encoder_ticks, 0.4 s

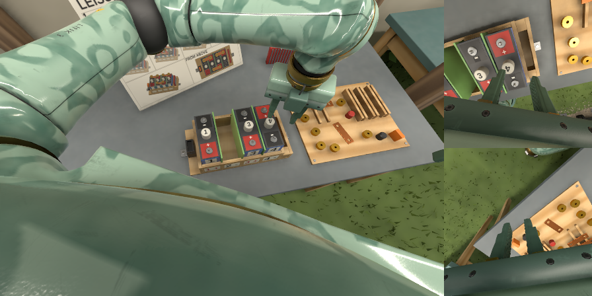R joints 82 80 -71 124 129 -117 81, 370 -371 172, 0 0 -100, -1 100 0, 22. L joints 84 6 -80 101 123 -125 -42, 382 -43 144, 0 -1 -100, 1 -100 1, 42. Torso joints 345. Base. Head 19 68. Camera 117 19 498, 36 12 -92, 32 -95 0
2979,2963,1239,3457,3519,722,2974,22,3007,2112,1136,3194,3447,628,1565,42,345,0,0,2048,2263,2816

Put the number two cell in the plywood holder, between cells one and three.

2978,2964,1239,3455,3519,723,2971,22,3007,2110,1135,3193,3447,628,1565,42,345,9,51,1950,2262,2816
